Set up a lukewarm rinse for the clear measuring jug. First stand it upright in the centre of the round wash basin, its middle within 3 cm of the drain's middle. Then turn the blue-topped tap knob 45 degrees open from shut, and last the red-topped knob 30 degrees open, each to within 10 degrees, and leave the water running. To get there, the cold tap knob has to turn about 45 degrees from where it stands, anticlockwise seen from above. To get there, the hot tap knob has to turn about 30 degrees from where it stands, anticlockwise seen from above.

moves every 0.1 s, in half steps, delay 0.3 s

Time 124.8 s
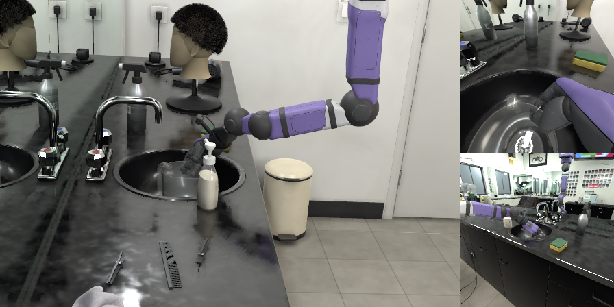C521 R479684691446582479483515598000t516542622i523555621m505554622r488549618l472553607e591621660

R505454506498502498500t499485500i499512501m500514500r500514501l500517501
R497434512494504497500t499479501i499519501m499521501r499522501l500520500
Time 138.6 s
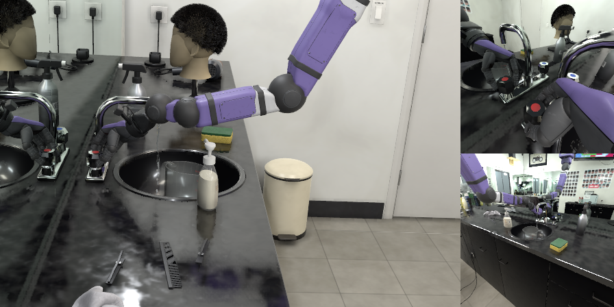C521 R422666657451582471449499586041t516519622i521575623m503575624r487566619l472568608e543613654

R500498496t500517496i500490499m501493499r500499500
Rt500499500i500501500m499500500r500501500l500501500
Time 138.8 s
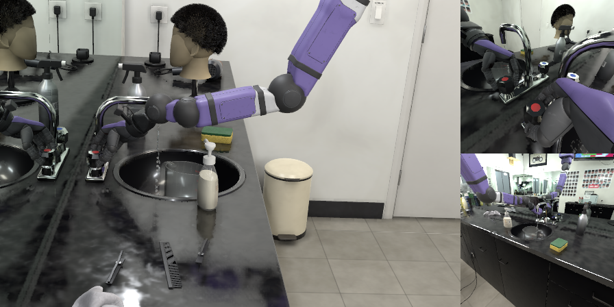C521 R422666657451582471448499586041t515519622i521575623m503575624r487566619l472568608e543613654

R500496496t500498500i499502500m499502500r500502500l500502500
Rt500497500i500502500m500503500r500503500l500504500
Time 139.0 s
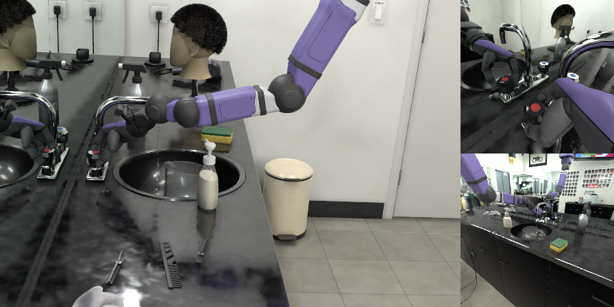C521 R422666657451582471448499586041t515519622i521576623m504575624r487566619l472568608e543613654

R500496498t500496500i500503500m500503500r500503500l500505500
R500496498t500490500i500509500m500508499r500512500l500513498
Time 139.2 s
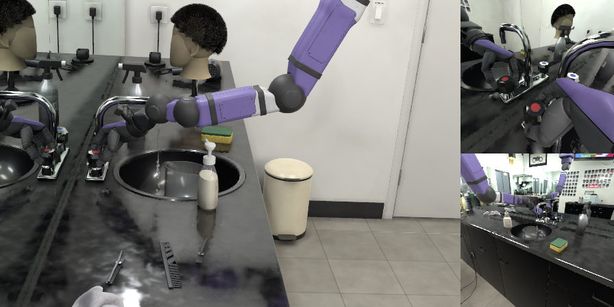C521 R422666657451582471448500586043t515518622i521577623m503577624r487567619l472568608e543613654

R502484502t500489500i500514499m501511499r500522499l500516497
R506468503t500493500i500509499m501507499r501517500l500514497
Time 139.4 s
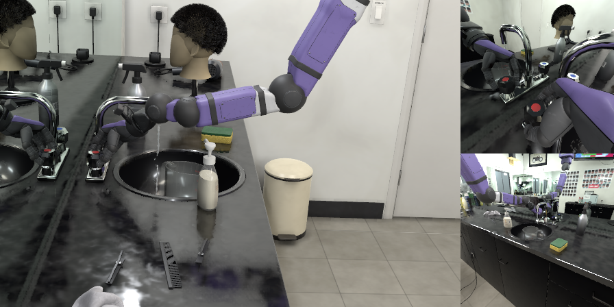C521 R422666657451582471448499586047t515517622i521579623m503579624r487569619l472570608e543613654

R520448496i500501500r501508500
R533436485502502502500
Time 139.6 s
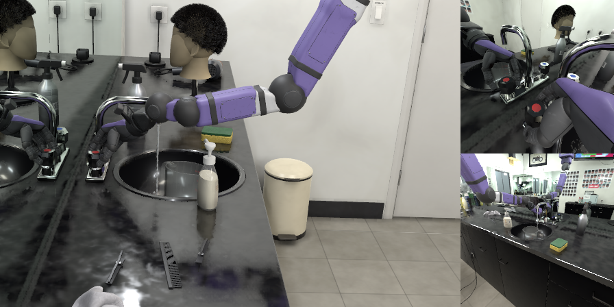C521 R422665657451582471448499586051t515515622i521581623m503581624r487571620l472573608e543613654

R549438467
R560446454500500500500t500501500i500499500
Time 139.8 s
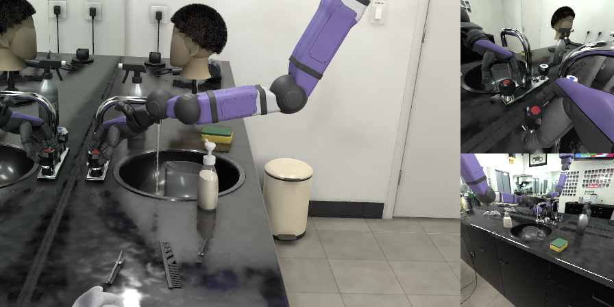C521 R422662657451582471448499586069t515506622i521591622m504589623r487588619l472587605e544613654

R562460452498500498500
R555468459498498498500
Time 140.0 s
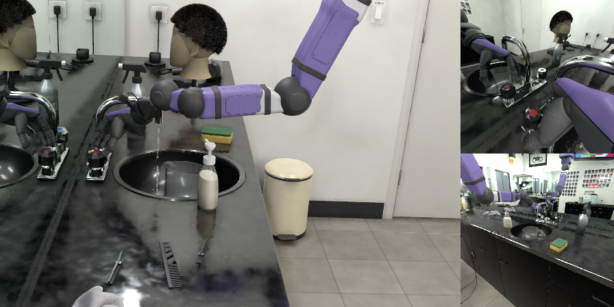C521 R425655656450582472449498586068t515506622i521590623m504589623r488589620l472589604e547615653

R541476466
R532482475
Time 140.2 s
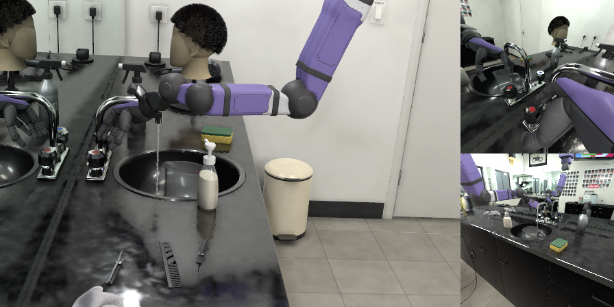C521 R432649651450582472449498586068t515506622i521589623m504589623r488589620l472589604e552616652

R519488484498500498500
hold
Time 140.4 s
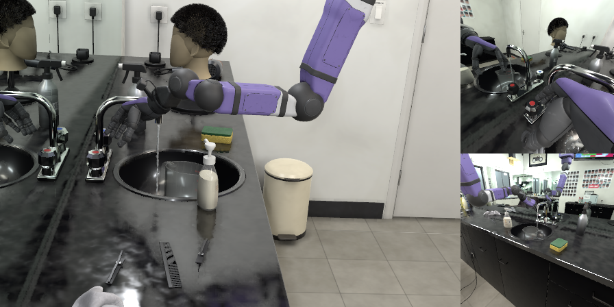C521 R438645647450582471448499586067t515506622i521589623m504589623r488589620l472590604e555617650

R500500500500500500500
hold
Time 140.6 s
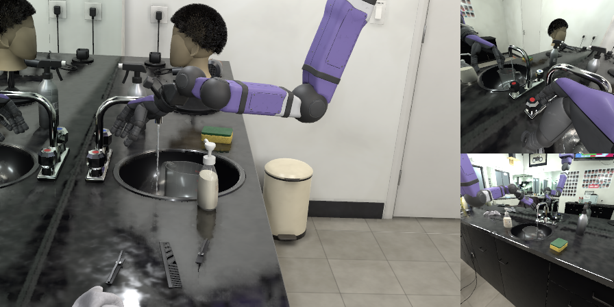C521 R441643644450582471448499586067t515506622i521589623m504589623r488589620l472590604e556617650

hold
hold
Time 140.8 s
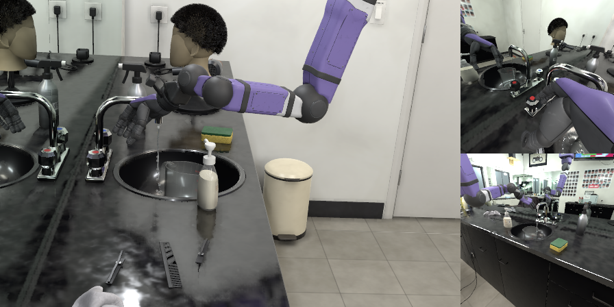C521 R442643643451582470448500586067t515507622i521589623m504589623r488589620l472590604e557617649

hold
hold
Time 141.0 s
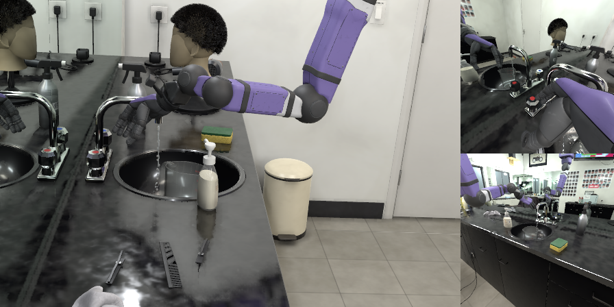C521 R442643643451582470448500586067t515507622i521589623m504589623r488589620l472590604e557617649

hold
hold
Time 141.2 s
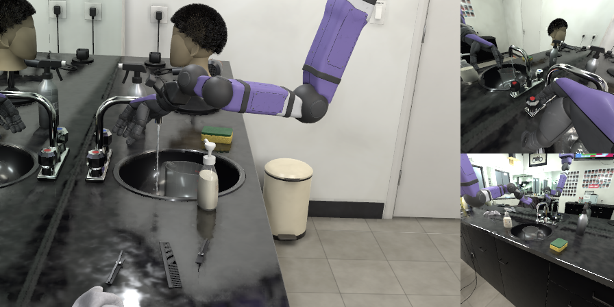C521 R442643643451582470448500585067t515507622i521589623m504589623r488589620l472590604e557617649

hold
hold
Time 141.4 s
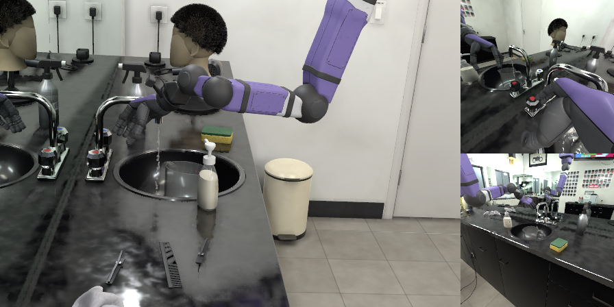C521 R442643643451582470448500585067t515507622i521589623m504589623r488589620l472590604e557617649

hold
hold
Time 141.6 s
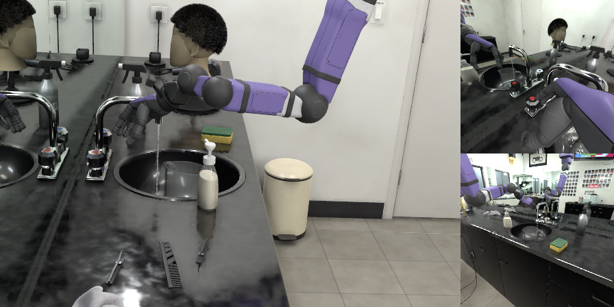C521 R442643643451582470448500585067t515507622i521589623m504589623r488589620l472590604e557617649

hold
hold
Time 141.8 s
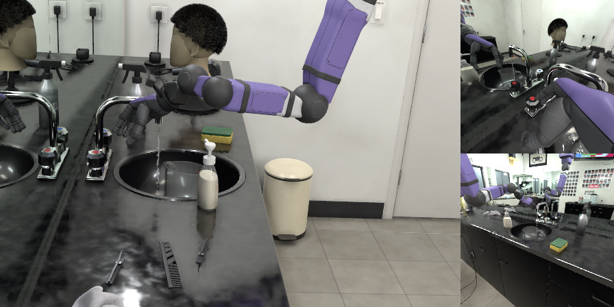C521 R442643643451582470448500585067t515507622i521589623m504589623r488589620l472590604e557617649

hold
hold
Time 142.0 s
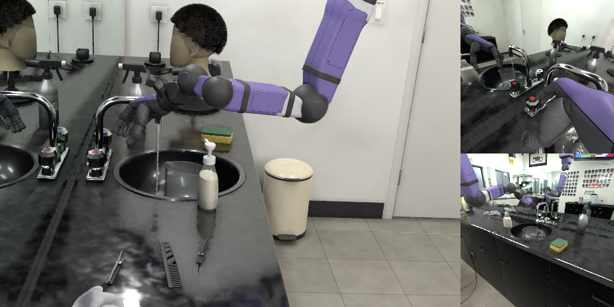C521 R442643643451582470448500585067t515507622i521589623m504589623r488589620l472590604e557617649

hold
hold
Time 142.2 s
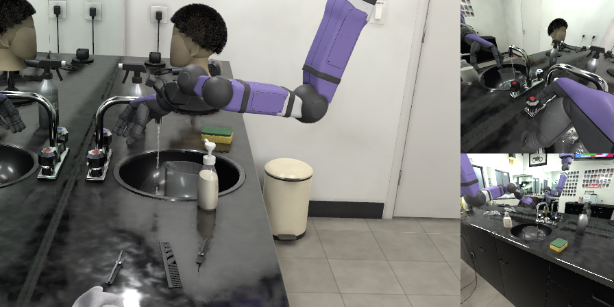C521 R442643643451582470448500585067t515507622i521589623m504589623r488589620l472590604e557617649

hold
hold
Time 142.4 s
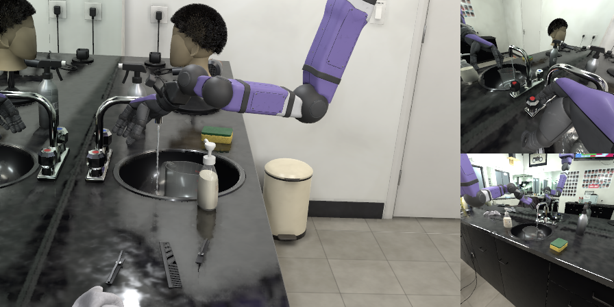C521 R442643643451582470448500585067t515507622i521589623m504589623r488589620l472590604e557617649

hold
hold
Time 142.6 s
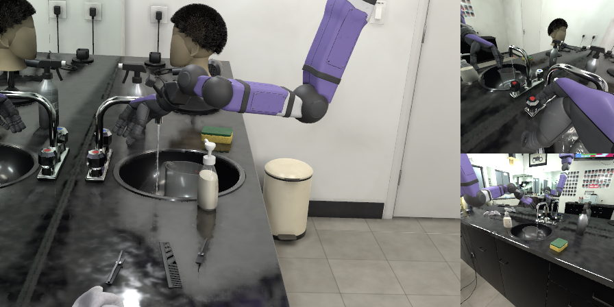C521 R442643643451582470448500585067t515507622i521589623m504589623r488589620l472590604e557617649

hold
hold
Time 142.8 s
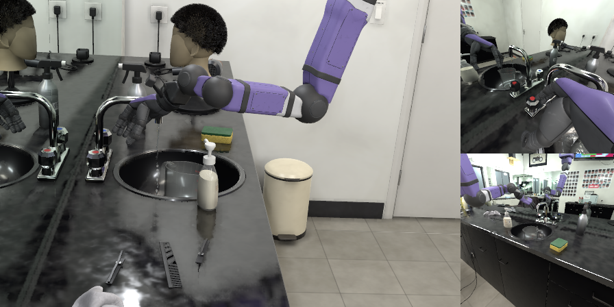C521 R442643643451582470448500585067t515507622i521589623m504589623r488589620l472590604e557617649

hold
hold
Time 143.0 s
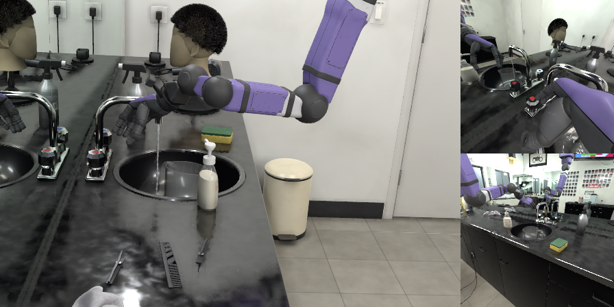C521 R442643643451582470448500585067t515507622i521589623m504589623r488589620l472590604e557617649

hold
hold
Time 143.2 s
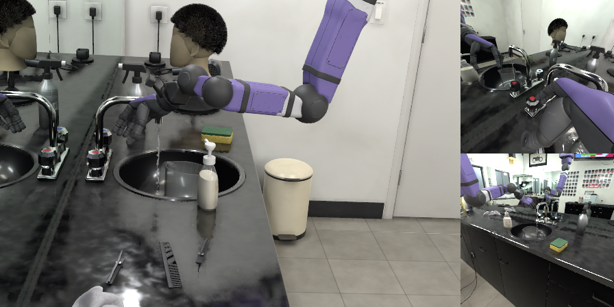C521 R442643643451582470448500585067t515507622i521589623m504589623r488589620l472590604e557617649

hold
hold
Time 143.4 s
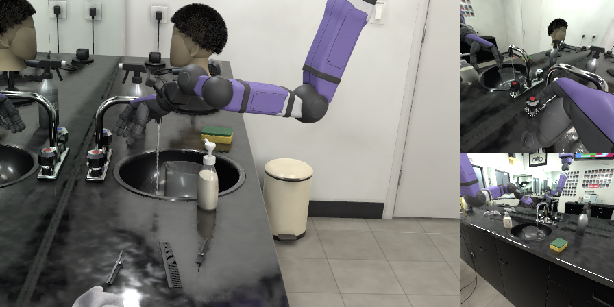C521 R442643643451582470448500585067t515507622i521589623m504589623r488589620l472590604e557617649

hold
hold
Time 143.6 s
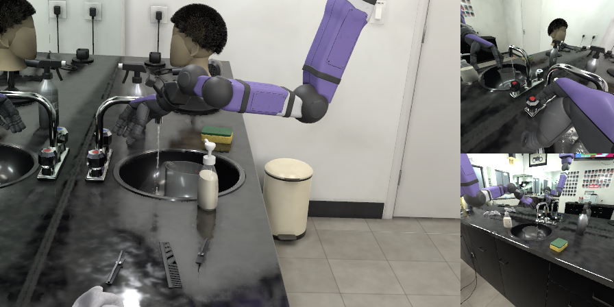C521 R442643643451582470448500585067t515507622i521589623m504589623r488589620l472590604e557617649

hold
hold
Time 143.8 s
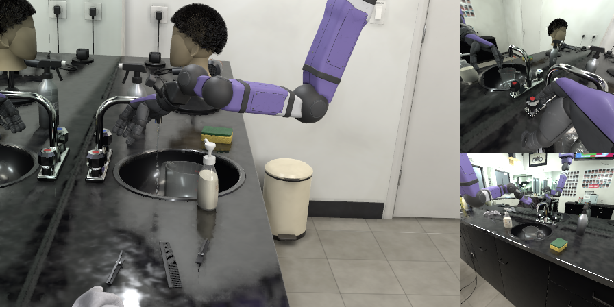C521 R442643643451582470448500585067t515507622i521589623m504589623r488589620l472590604e557617649

hold
hold
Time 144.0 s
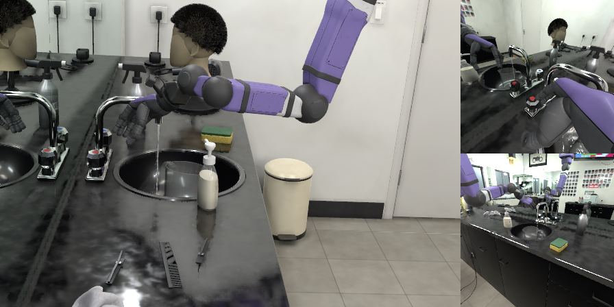C521 R442643643451582470448500585067t515507622i521589623m504589623r488589620l472590604e557617649

hold
hold
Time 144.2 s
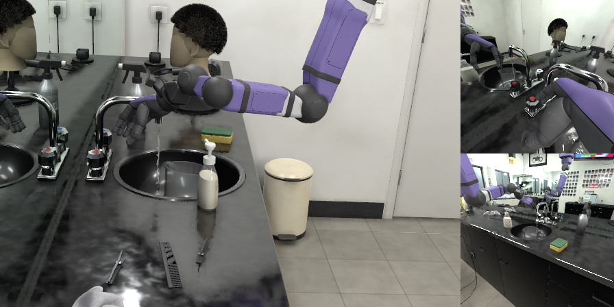C521 R442643643451582470448500585067t515507622i521589623m504589623r488589620l472590604e557617649

hold
hold
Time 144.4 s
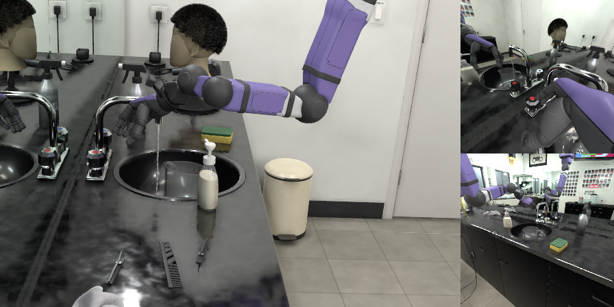C521 R442643643451582470448500585067t515507622i521589623m504589623r488589620l472590604e557617649

hold
hold
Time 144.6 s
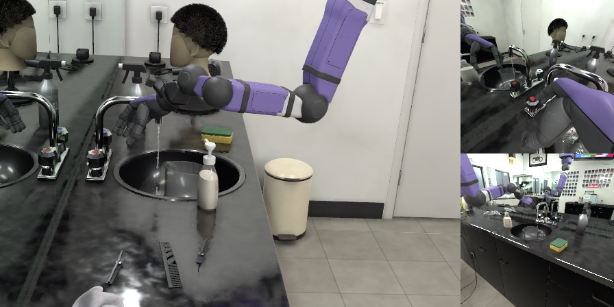C521 R442643643451582470448500585067t515507622i521589623m504589623r488589620l472590604e557617649

hold
hold
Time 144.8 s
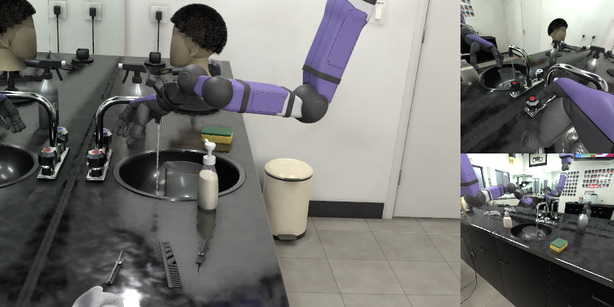C521 R442643643451582470448500585067t515507622i521589623m504589623r488589620l472590604e557617649

hold
hold
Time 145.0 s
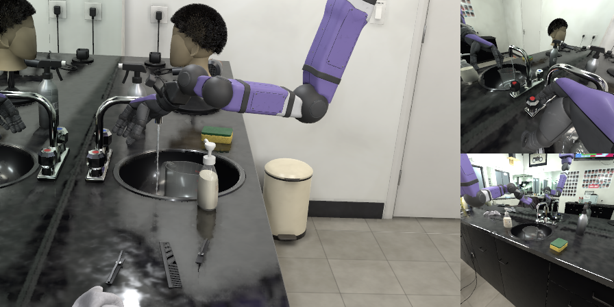C521 R442643643451582470448500585067t515507622i521589623m504589623r488589620l472590604e557617649

done
